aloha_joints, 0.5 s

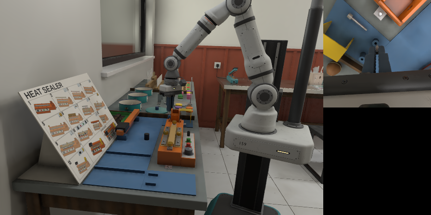R joints 78 16 124 0 39 35, 150 -406 889, 1 -1 -100, 92 -38 1, 5. Torso joints 428. Base. Camera 1154 49 1201, -86 -43 -27, -45 89 3
[1.355, 0.281, 2.166, 0.006, 0.685, 0.606, 0.05, 0.428, 0.000, 0.000, 0.000]

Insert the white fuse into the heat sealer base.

[1.096, 0.065, 2.235, 0.006, 0.834, 0.495, 0.05, 0.428, 0.000, 0.000, 0.000]
